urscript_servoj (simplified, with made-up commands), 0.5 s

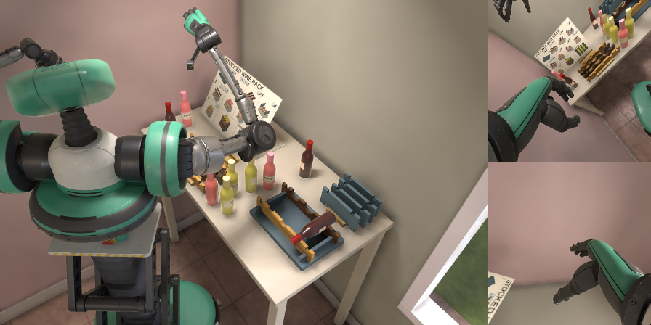R joints 59 49 -23 111 46 -59 -28, 600 -240 481, 84 -26 -48, 46 80 39, 96, tips 15 -12 123, 21 106 124, 4 106 125, -13 107 122, -28 104 102. L joints 127 69 -107 120 118 -62 -17, 394 152 331, 1 1 -100, -41 91 0, 41, tips 15 -19 124, 24 -75 125, 6 -75 125, -10 -40 66, -22 -39 59. Torso joints 343. Base. Camera -685 -407 1093, 71 1 -70, 2 -100 1
right: servoj([1.0355, 0.8495, -0.4063, 1.9404, 0.7998, -1.0338, -0.4944])
right: rq_move(0)
right: set_thumb([0.015, -0.012, 0.123])
right: set_index([0.021, 0.106, 0.124])
right: set_middle([0.004, 0.106, 0.125])
right: set_ring([-0.013, 0.107, 0.122])
right: set_little([-0.028, 0.104, 0.102])
left: servoj([2.2159, 1.2026, -1.8643, 2.0931, 2.0573, -1.0828, -0.2984])
left: rq_move(146)
left: set_thumb([0.015, -0.019, 0.124])
left: set_index([0.024, -0.075, 0.125])
left: set_middle([0.006, -0.075, 0.125])
left: set_ring([-0.010, -0.040, 0.066])
left: set_little([-0.022, -0.039, 0.059])
set_torso([0.343])
set_base([0.000, 0.000, 0.0000])

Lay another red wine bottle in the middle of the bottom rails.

right: servoj([1.0061, 0.8504, -0.3844, 1.8719, 1.2228, -1.5039, -0.2165])
left: set_thumb([0.016, -0.019, 0.124])
left: set_index([0.024, -0.076, 0.125])
left: set_little([-0.021, -0.039, 0.059])
set_base([0.000, 0.000, 0.0005])
